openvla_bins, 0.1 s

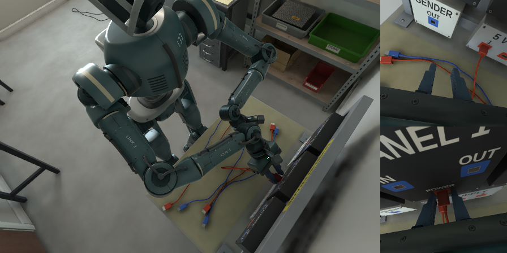R 300 172 747, 58 72 38, -67 69 -29, 30. L 289 73 891, 68 59 43, -46 80 -38, 30. Base. Camera 945, -8 -47 -88

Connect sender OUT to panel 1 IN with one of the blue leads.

125 125 126 129 129 127 68 128 128 128 128 128 128 69 128 128 128
